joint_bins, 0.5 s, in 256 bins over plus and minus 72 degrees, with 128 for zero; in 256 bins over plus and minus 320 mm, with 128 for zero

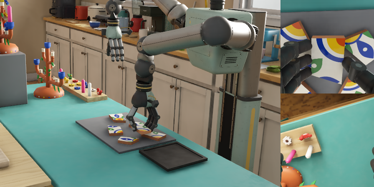R joints -32 134 43 121 -71 32 64, 450 -283 244, 0 0 -100, 0 100 0, 126, tips 0 -75 145, 23 74 147, 0 74 147, -23 74 147. L joints 104 45 -114 111 -72 4 -20, 494 233 60, 1 -1 -100, 100 9 1, 42, tips 0 30 145, 23 -29 146, 0 -29 147, -23 -29 147. Torso joints 724. Base. Camera 1048 1583 599, -36 -89 -27, -93 36 3

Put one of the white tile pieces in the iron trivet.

128 128 128 128 128 128 128 255 128 128 128 128 128 128 128 128 128 128 128 128 137 167 119 142 123 122 193 55 128 128 128 128 128 128 128 128 128 128 128 128 128 128 128 128
